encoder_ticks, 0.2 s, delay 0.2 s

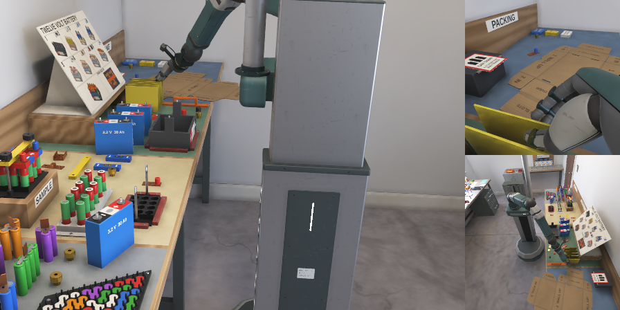R joints -42 71 68 -13 56, 617 543 914, 0 66 -75, 100 0 0, 13, tips 15 33 125, 21 61 126, 4 61 126. Torso joints 746. Base. Camera -1391 172 1431, 93 3 -37, 5 -100 4
1575,2857,2823,1904,2684,13,15,33,125,21,61,126,4,61,126,746,0,0,2048

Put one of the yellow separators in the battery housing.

1575,2861,2822,1901,2684,2,15,39,124,21,55,126,4,55,126,746,0,0,2048
